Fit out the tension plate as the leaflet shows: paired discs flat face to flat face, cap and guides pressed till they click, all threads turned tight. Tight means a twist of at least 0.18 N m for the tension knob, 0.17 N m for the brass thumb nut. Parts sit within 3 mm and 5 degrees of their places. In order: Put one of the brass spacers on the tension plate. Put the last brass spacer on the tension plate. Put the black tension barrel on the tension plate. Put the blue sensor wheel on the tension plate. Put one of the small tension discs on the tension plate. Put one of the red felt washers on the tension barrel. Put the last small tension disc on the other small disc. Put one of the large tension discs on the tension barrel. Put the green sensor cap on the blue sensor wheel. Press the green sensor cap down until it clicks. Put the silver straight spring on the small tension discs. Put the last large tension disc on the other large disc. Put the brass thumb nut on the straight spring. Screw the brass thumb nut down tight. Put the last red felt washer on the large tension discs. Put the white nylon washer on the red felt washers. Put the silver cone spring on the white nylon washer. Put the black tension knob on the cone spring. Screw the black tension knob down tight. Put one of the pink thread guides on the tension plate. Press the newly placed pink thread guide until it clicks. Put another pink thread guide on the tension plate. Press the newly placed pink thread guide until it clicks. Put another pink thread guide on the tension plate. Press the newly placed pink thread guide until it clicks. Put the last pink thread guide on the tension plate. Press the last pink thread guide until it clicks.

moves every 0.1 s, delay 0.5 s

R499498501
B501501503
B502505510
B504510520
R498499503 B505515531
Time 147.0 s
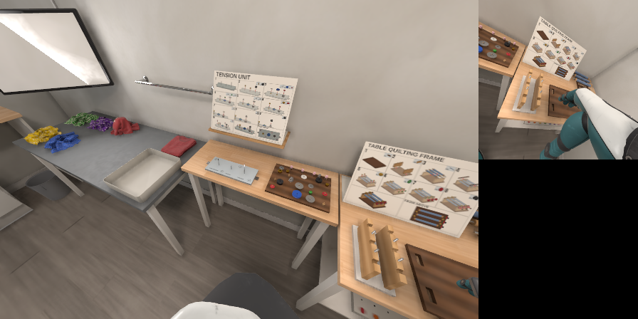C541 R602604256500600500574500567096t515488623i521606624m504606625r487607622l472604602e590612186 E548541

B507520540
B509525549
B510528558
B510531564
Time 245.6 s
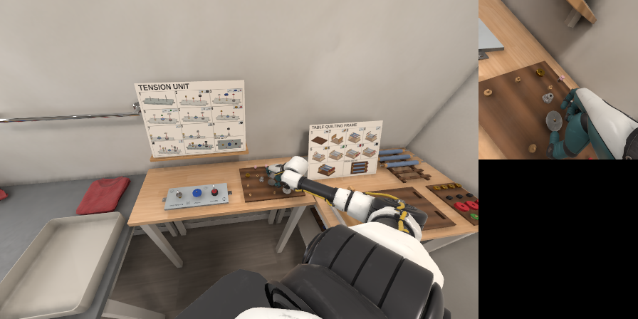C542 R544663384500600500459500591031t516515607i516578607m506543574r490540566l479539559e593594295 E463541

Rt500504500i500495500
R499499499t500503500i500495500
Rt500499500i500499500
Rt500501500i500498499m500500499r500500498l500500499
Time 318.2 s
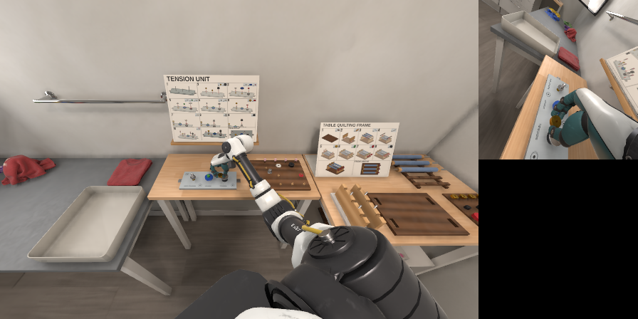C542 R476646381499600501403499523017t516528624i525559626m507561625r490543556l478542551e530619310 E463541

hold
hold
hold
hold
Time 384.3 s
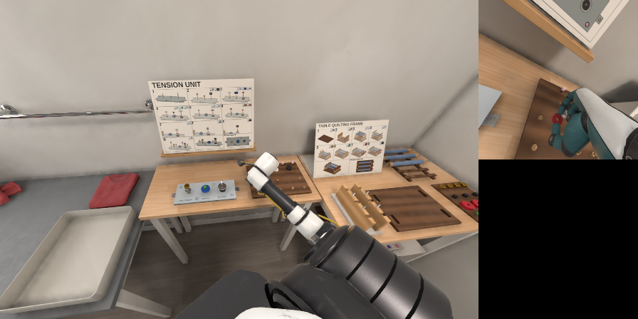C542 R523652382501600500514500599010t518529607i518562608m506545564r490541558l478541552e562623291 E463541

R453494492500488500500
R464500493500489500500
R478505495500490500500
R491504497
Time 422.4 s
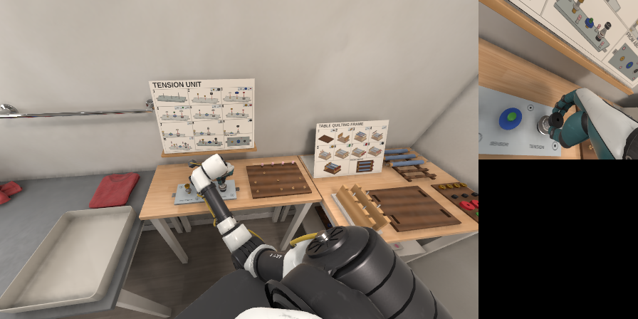C542 R479648374499600499528501596024t516527624i524566625m506567625r490543556l478542551e507628284 E463541

R500497498500497500500t500496500i499506500m500505500
R499498499500480500500
R499498499500462500500i500503500r500500501l500500501
R500498499500453500500t499499500r500498504l500499503
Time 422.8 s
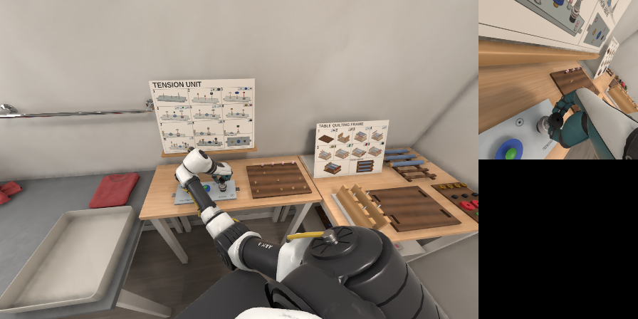C542 R480648374500600500582500557026t516526624i524566625m507567625r490543556l478542551e497620291 E463541

R500497499500450500500r500499503l501497504
R500497499501451500500r500498506l500499504
R500498499501452501500m500501501l500499502
R500498499500451501500r500500504l500500502
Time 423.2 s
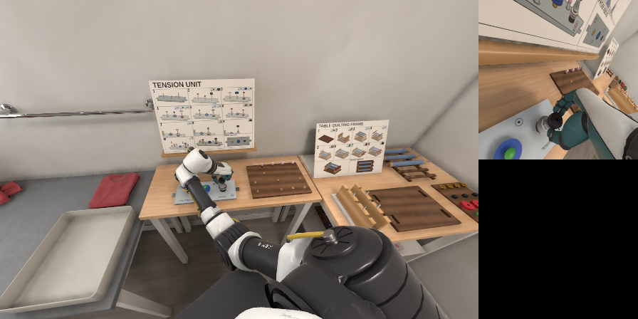C542 R479648374500600500570500571035t516522624i524572625m507572625r490543556l478542551e500624287 E463541

R500498499500451500500r500500502
R499498499500451501500r500500502l501500502
R499498499500451501500r500500502
R500497499500451501500r500500502l500500502
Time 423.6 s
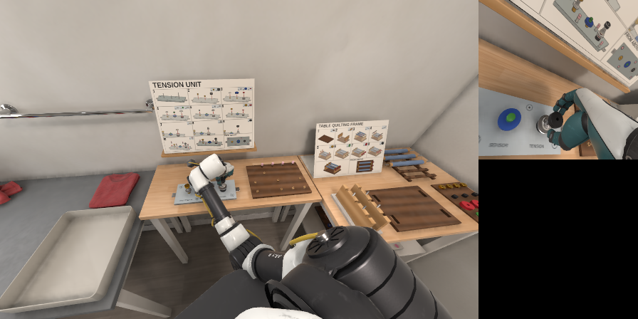C542 R479648374501600500505500600036t516522624i524572625m507572625r490541561l478540555e514630284 E463541

R500497499500451501500l500500502
R500497499499452501500
R500497500499455501500t500504500i500495500m500494500
R500497500500471501500
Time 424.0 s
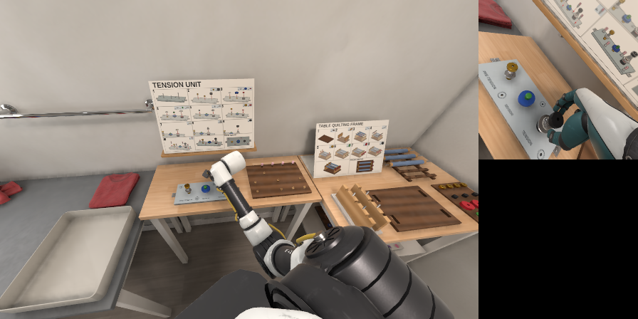C542 R479648374501600500445501583036t515522624i524572625m507573626r490540564l478539557e527630290 E463541

R500498499500489501500t499504500i500494500m500494500
Rt499504500i500494500m500494500
Rt500499500i500494500m500499500
R500499499500499499500t500501500i499499500m500498499
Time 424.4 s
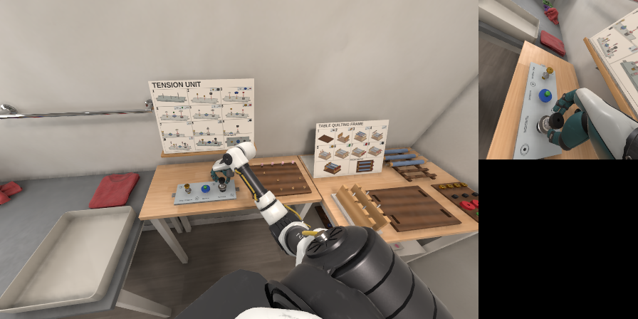C542 R479648374501600500402501517036t515522624i524572625m507573626r490540566l478539559e537620306 E463541

R500499499500502499500t501507499i499497499m500495498r500500499l501500499
R500499499500520500500t501514497i499494498m499492497r500500497l501500497
R501499499500539500500t501512497i499495498m499493497
R500498498500547500500t501512497i499494498r500500497l501500497
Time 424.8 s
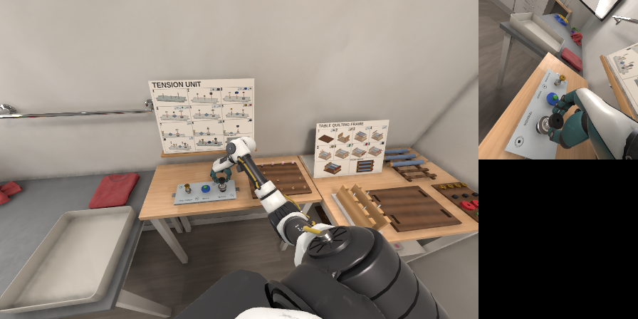C542 R479648374500600500400500500027t515525625i524566626m507567626r490540566l478539559e537619307 E463541

R500499498500549500500t501513497i499493498m500492497r500500497l501500498
R500499499500549500500t501514497i499492498m500491497l500500498
R500498499500549500500t502514496i498491498m500490497r500500497l500500498
R500498499500549499500l500500498
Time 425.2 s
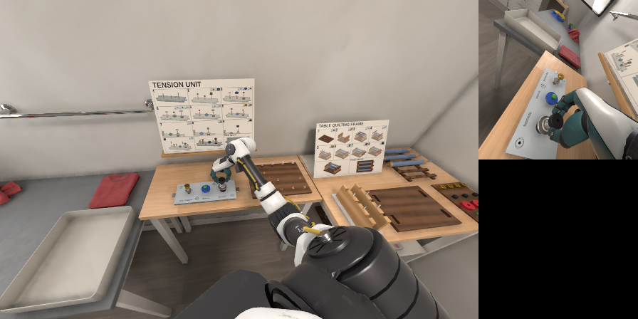C542 R479648374500600500402500519025t515526624i524565626m506566626r490540564l479539557e538623302 E463541

R501499499500550499500r500501497l500501498
R501499498500550499500
R500498498500550499500
R500499498500549498500t499515496m500492497r500501498l500501499
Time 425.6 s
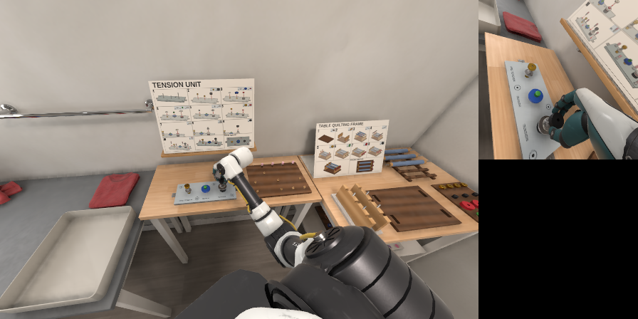C542 R479648374499600499439500579024t515527624i524565625m506567625r490540561l479539555e528630290 E463541

R500499498500549499500
R500498498499549499500
R501498498499546499500t499511497i499493498m500494498
R501498498500529499500t500504499i500498499m500498499
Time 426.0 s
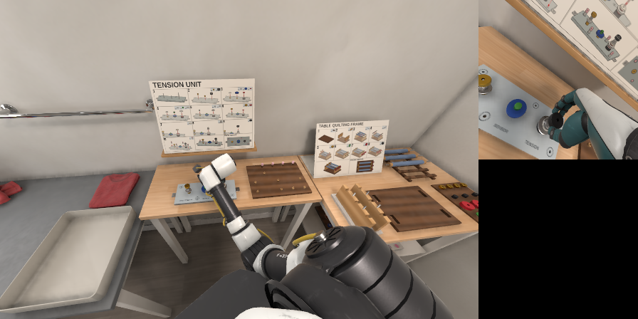C542 R480648374499600500507500600024t516527624i524566626m506566626r490541558l479540552e510629283 E463541

R500498497500511500500t500499500i500501500m500501500r500500501
R500498497t500498500i500504500m500503500
Rt500496500i499505500m500505500
Rt499494500i499507500m500506500r500499504l500499504
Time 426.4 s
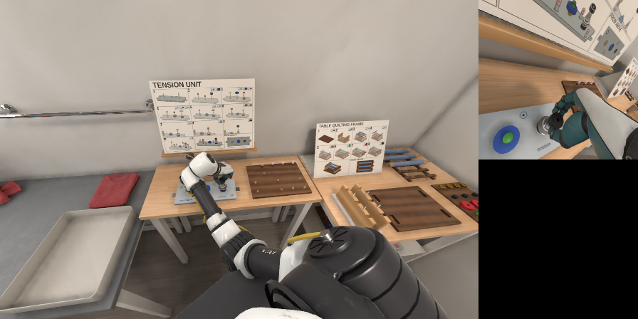C542 R480648374500600500572500570024t516527624i524565626m506566626r490542557l478541551e498621290 E463541

Rt499497500m500504500r500499504l500499503
Ri500502500l500498506
Rt500501500r500500502
R500498500r500500502l501499504
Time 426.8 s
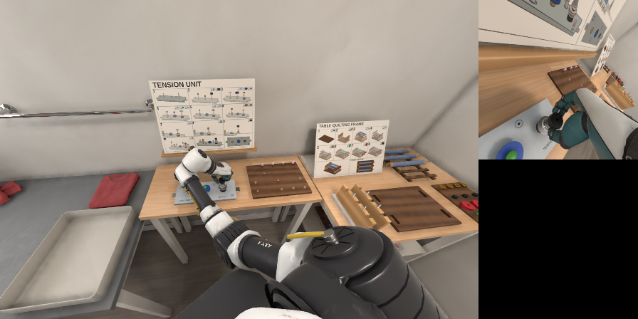C542 R480648374500600500583500556029t516524624i524568626m507568626r490542557l478541551e496620291 E463541

Ri500499500
Rr499500502
R500499499r499500502
Rr500500502
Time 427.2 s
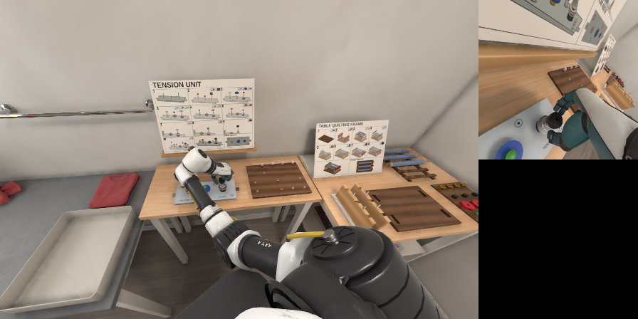C542 R480648374500600500583500556038t515520624i524574626m507573626r491541561l478539557e496620291 E463541

Rr500500502
hold
hold
R499498499500489500500
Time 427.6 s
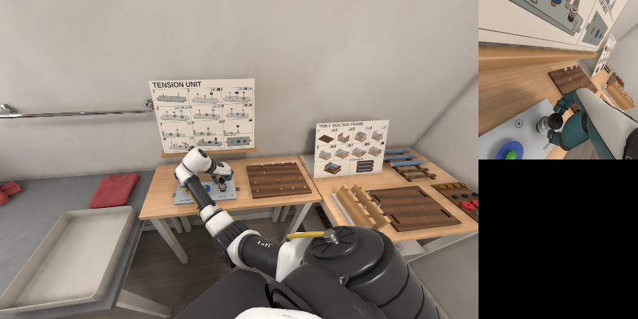C542 R480648374500600500583500556037t515521624i524573626m507573626r490541564l479539559e496620292 E463541

R499498499500470500500
R500498498500457500500
R501498498501452500500
R501498499501451500500
R500498499501450500500
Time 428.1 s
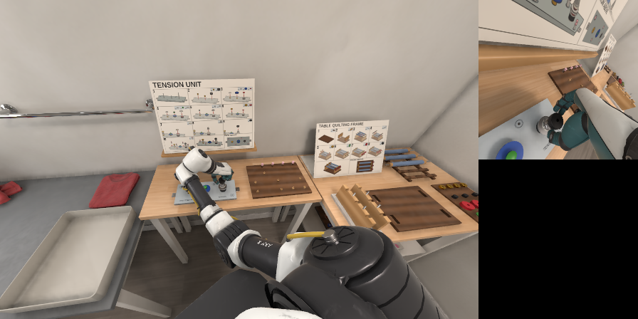C542 R480648374500600500579500561037t515521624i524573626m507573626r490541566l479539559e497621291 E463541

R499498499501451500500
R499498499500452500500
R500498499500451501500
R500498498500450501500
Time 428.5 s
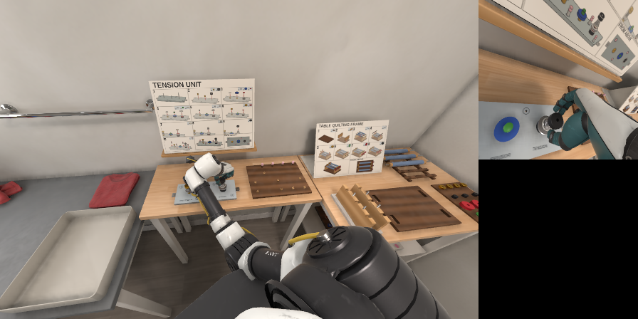C542 R480648374500600499523501597037t515521624i524573626m507573626r490541566l479539559e508629284 E463541

R500498498499452501500
R499498499499452501500
R500498499500452500500
R500498499500451500500
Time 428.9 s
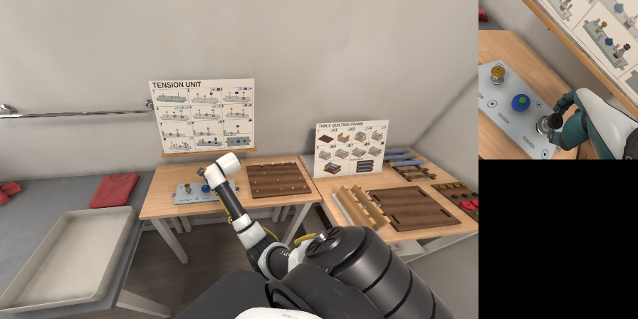C542 R479648375501600500452500588037t515521624i524573626m507573626r490541566l479539559e525630289 E463541

R500498499499462501500t500504500i500494500m500494500
R500498500499481501500
Rt500504500i500494499m500494499
Rt500504500i500494499m500494499
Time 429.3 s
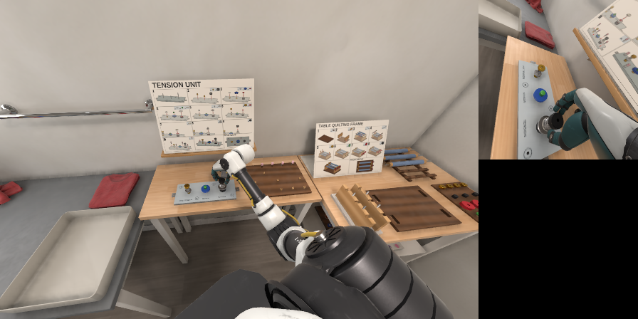C542 R479648374501600501406501534037t515521624i524573626m507573626r490541566l479539559e537624301 E463541

R500498498500500500500t500499500i500499500m500495500
R500498499500499500500t500503499i500498499m500498499
R500498499499510500500t501510498i499495499m500496498r500500498l500501498
R501499499499530500500t501515496i499493498m499495497r500500497l501500497
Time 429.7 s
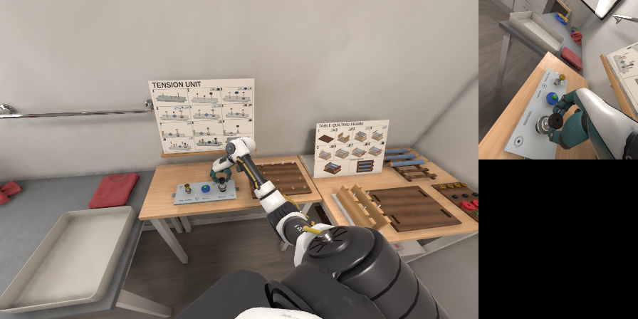C542 R479648374500600500400500499029t515524624i524567626m507567625r490541566l479539559e537619307 E463541

R500498498500544500500t501511498i499495499m499495498l501500497
R500498498501548500500t501512497i499493498m499494498r500500497l501500497
R499498499501549500500t501513497i499491498m500492498r500500497
R499498499500549499500t502514496m500492497l500500498
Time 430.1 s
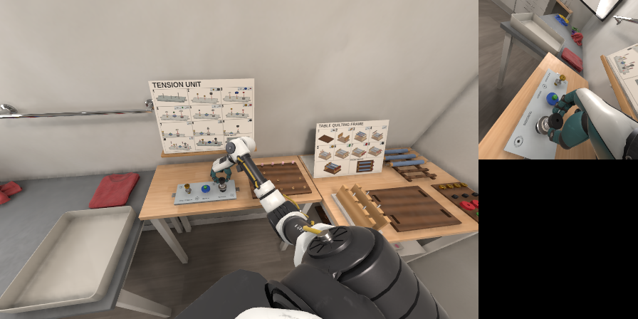C542 R479648374500600500400500500027t515524624i524566625m507566625r490541566l479539559e536619308 E463541

R500498499500549499500t502515496i498491498m500492497r500500497l500500498
R500498499500549499500l500501498
R500498499500549499500r500501497l500501498
R500498499500549499500
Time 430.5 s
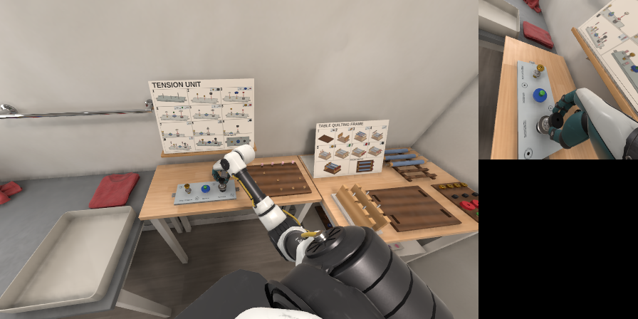C542 R479648374500600500420500560025t515526624i524566625m506566625r490540562l479539556e537626298 E463541

R500498498500549499500
R499499499500549499500r500501499l500501499
R499499499500548499500
R500498499500549499500
